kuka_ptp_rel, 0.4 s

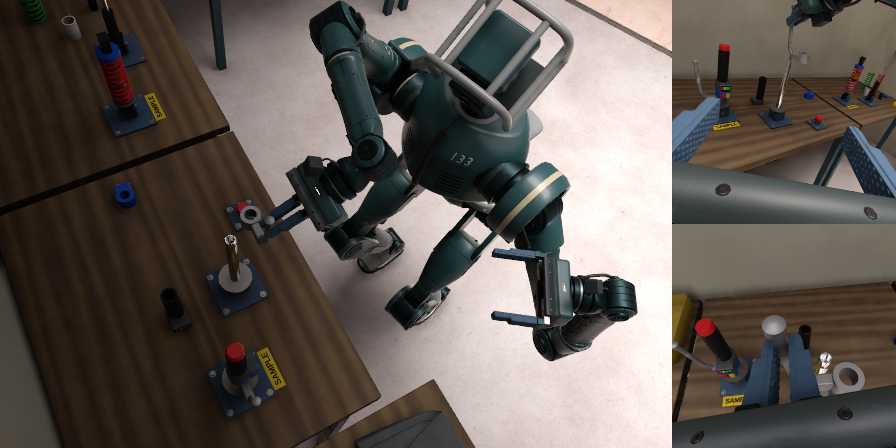R joints 142 2 -111 75 -95 81 73, 565 -8 370, 83 -22 -51, -17 -97 16, 10. L joints 16 45 60 136 -64 87 -1, 289 302 303, 67 -74 -7, -74 -67 0, 110. Torso joints 241. Base. Camera 830 344 1227, -37 -30 -88, -76 64 10

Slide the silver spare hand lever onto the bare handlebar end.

R: PTP_REL {A1 -4.25, A2 -2.87, A3 -1.12, A4 -9.42, A5 -1.42, A6 -2.63, A7 -5.04}
R: GRIP(0.3)
L: PTP_REL {A1 0.02, A2 0.02, A3 0.11, A4 0.06, A5 0.08, A6 0.02, A7 0.08}
